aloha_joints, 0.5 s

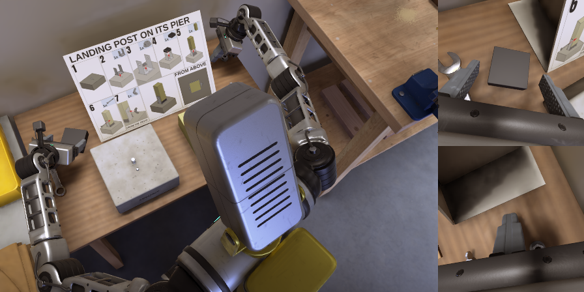R joints 62 40 -33 31 -103 86 -84, 578 -427 818, 23 44 -87, 89 -46 0, 0. L joints 54 28 -48 67 -105 56 -33, 636 132 829, 44 -55 -71, -78 -62 0, 89. Torso joints 354. Base. Camera -3 219 1914, 26 -35 -90, -69 -72 7
[0.945, 0.497, -0.841, 1.161, -1.827, 0.983, -0.576, 0.81, 1.089, 0.704, -0.577, 0.538, -1.796, 1.501, -1.461, 0.00, 0.354, 0.000, 0.000, 0.000]

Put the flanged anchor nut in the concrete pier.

[0.945, 0.497, -0.841, 1.161, -1.827, 0.983, -0.576, 0.81, 1.015, 0.766, -0.550, 0.692, -1.784, 1.459, -1.274, 0.10, 0.354, 0.000, 0.000, 0.000]
